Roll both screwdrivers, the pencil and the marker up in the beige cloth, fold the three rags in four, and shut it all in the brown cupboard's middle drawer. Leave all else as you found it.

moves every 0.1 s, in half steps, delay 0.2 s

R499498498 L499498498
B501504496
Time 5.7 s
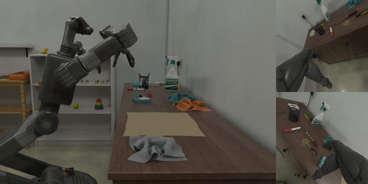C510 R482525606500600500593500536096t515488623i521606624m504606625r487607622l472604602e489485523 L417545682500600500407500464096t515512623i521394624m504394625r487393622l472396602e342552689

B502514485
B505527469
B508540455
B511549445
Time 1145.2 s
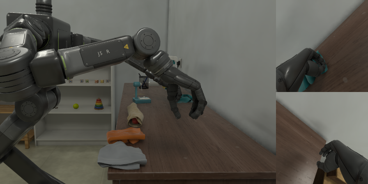C510 R538545400509600500599491506024t515527625i521566626m504567625r488567621l472569609e437515371 L562575575520598507402519507000t515456622i520446624m504445624r488447621l472445609e466502610

L500502463t501502501m500499500
L498504463t500503501i500500501r500501500
L497506461t500504502m500499501l501501500
L497506461t501504502
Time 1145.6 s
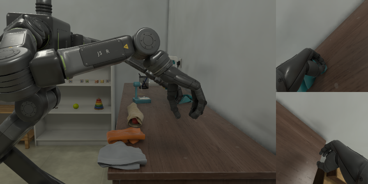C510 R537544400509600500599491506024t515527625i521566626m504567625r488567621l472569609e437515371 L562575568520598507402519507000t515456622i521445625m504445624r488448621l472446609e468503607

L497506461t501505502
L497506459r500501500l500501500
L497506461501500502500
L497506459t502508502i500498500m500498500r500493500l500495500
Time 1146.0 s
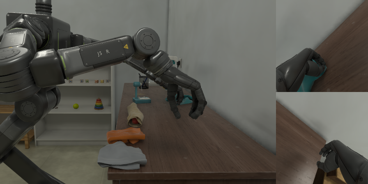C510 R537545400509600500599491506024t515527625i521566626m504567625r488567621l472569609e437515371 L562575561520598507402520507000t513457622i521445625m504444625r488449621l473447609e470505604

L497506461t503509502r500493500
L495506462t503510503l500494500
L495508462t504510503
L495508462t505509503
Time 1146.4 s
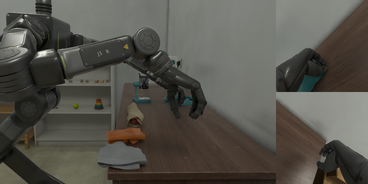C510 R537545400509600501599491506024t515527625i521566626m504567625r488567621l472569609e437515371 L562575552520598507402519507002t512460623i521443625m504442625r488443621l473442609e473506600

L497508459t506509503
L497508459
L497510459t507508502
L495510462
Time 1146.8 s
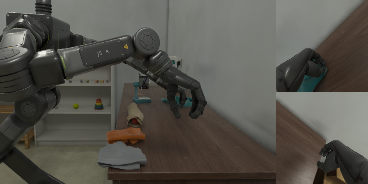C510 R537544400509600501599491506024t515527625i521566626m504567625r488567621l472569609e437515371 L562575546520598507402519507006t513463624i521443625m504442625r488442621l473440609e475507596

L495510460t507507502
L495508462
L497508459t506506502
L497510461t506505501
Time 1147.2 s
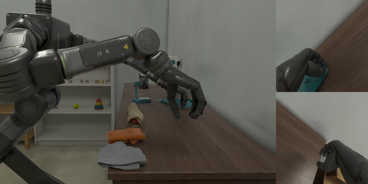C510 R537544400509600501599491506024t515527625i521566626m504567625r488567621l472569609e437515371 L562574537520598507402519507007t515465625i521443625m504442625r488442621l473440609e477508591

L497510459
L497508461t505504501
L497508461
L497506461t504504501
